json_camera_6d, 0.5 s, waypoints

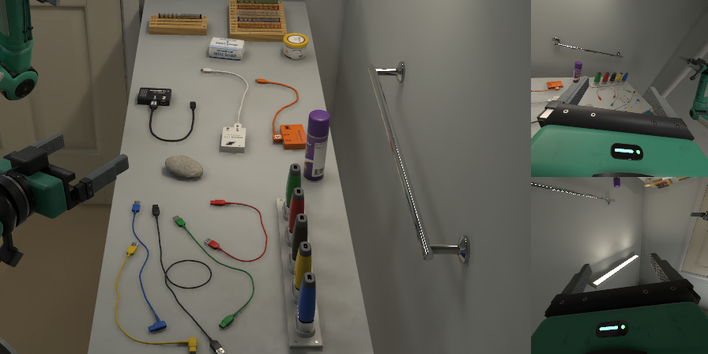R -243 -32 1094, 55 -43 72, -84 -26 48, 110. L -385 -370 1637, 81 44 -39, -55 31 -78, 110. Camera 1103, 5 -79 -61
{"right": {"position": [-0.243, -0.032, 1.094], "rotation": [0.024, 0.864, 0.504, -0.836, -0.259, 0.484], "gripper": 0.110}, "left": {"position": [-0.385, -0.370, 1.637], "rotation": [0.223, -0.842, -0.491, -0.547, 0.309, -0.778], "gripper": 0.110}}

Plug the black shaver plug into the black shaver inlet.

{"right": {"position": [-0.239, -0.032, 1.137], "rotation": [0.024, 0.864, 0.504, -0.836, -0.259, 0.484], "gripper": 0.049}, "left": {"position": [-0.385, -0.370, 1.637], "rotation": [0.223, -0.842, -0.491, -0.547, 0.309, -0.778], "gripper": 0.110}}
